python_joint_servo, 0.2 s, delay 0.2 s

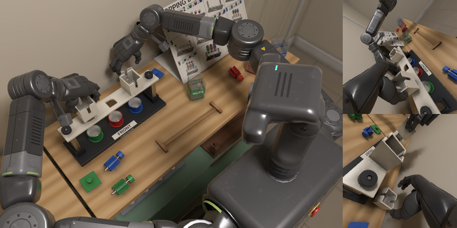R joints 103 13 -97 46 122 -59 -63, 670 -28 117, 25 -3 -97, 9 100 -1, 67, tips 15 6 124, 24 88 126, 7 88 125, -10 40 66, -21 39 59. L joints 114 49 -93 84 123 -69 -60, 550 203 206, 25 1 -97, -3 100 0, 48, tips 15 -15 125, 23 -78 125, 6 -78 125, -10 -42 56, -22 -42 51. Torso joints 229. Base. Camera -15 331 905, 43 -36 -83, -65 -76 -1
right.servo_j([1.796, 0.226, -1.684, 0.809, 2.133, -1.037, -1.105])
right.gripper.move(0.067)
right.move_thumb(0.015, 0.006, 0.124)
right.move_index(0.024, 0.088, 0.126)
right.move_middle(0.007, 0.088, 0.125)
right.move_ring(-0.010, 0.040, 0.066)
right.move_little(-0.021, 0.039, 0.059)
left.servo_j([1.990, 0.863, -1.626, 1.462, 2.153, -1.210, -1.041])
left.gripper.move(0.048)
left.move_thumb(0.015, -0.015, 0.125)
left.move_index(0.023, -0.078, 0.125)
left.move_middle(0.006, -0.078, 0.125)
left.move_ring(-0.010, -0.042, 0.056)
left.move_little(-0.022, -0.042, 0.051)
torso.move(0.229)
base.move(0.000, 0.000, 0.000)

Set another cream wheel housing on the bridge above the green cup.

right.servo_j([1.787, 0.235, -1.685, 0.830, 2.121, -1.014, -1.101])
right.move_thumb(0.015, 0.006, 0.125)
right.move_index(0.024, 0.087, 0.126)
right.move_ring(-0.010, 0.040, 0.065)
left.gripper.move(0.033)
left.move_thumb(0.018, -0.053, 0.113)
left.move_index(0.022, -0.057, 0.121)
left.move_middle(0.005, -0.059, 0.119)
left.move_ring(-0.010, -0.042, 0.057)
left.move_little(-0.021, -0.041, 0.052)
